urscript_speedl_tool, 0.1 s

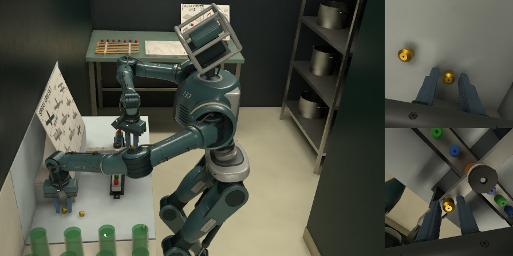R -194 930 1438, 0 100 1, -90 0 43, 25. L -404 1028 1140, 1 100 0, -99 1 -12, 31. Base. Camera 1043, 3 50 87, 100 -6 0

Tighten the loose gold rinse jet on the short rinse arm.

speedl(in_tool([0.000, 0.000, 0.000, -0.02, -0.04, 0.98]), a=5) # right
rq_move(197) # right
speedl(in_tool([0.000, 0.000, 0.000, 0.00, 0.00, 0.00]), a=5) # left
rq_move(182) # left
set_base([0.000, 0.000, 0.00])
